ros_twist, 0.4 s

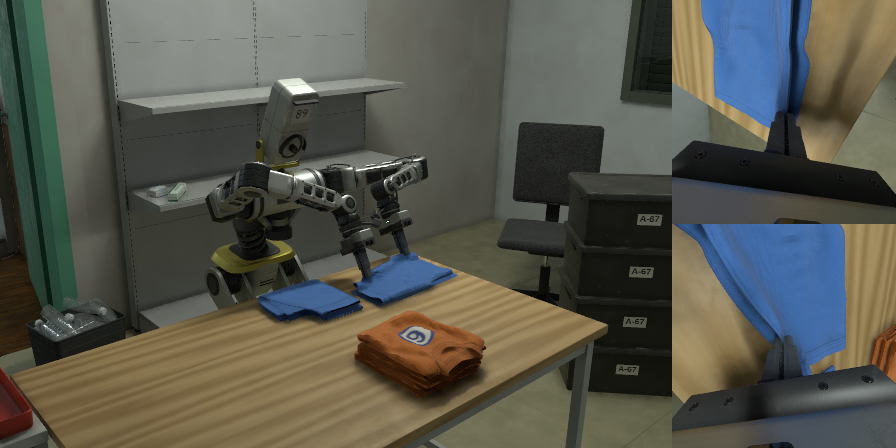R 487 -23 34, 50 -1 -87, 87 -2 50, 3. L 435 190 36, 50 -1 -87, -87 1 -50, 2. Base. Camera 1819 -1320 778, -71 63 -30, 66 75 0

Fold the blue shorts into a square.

right_twist: {linear: {x: 0.003, y: 0.001, z: -0.014}, angular: {x: -0.02, y: -0.19, z: 0.00}}
right_gripper: {position: 0.004}
left_twist: {linear: {x: 0.002, y: 0.001, z: -0.016}, angular: {x: 0.00, y: -0.18, z: 0.00}}
left_gripper: {position: 0.004}
cmd_vel: {linear: {x: 0.000, y: 0.000}, angular: {z: 0.000}}
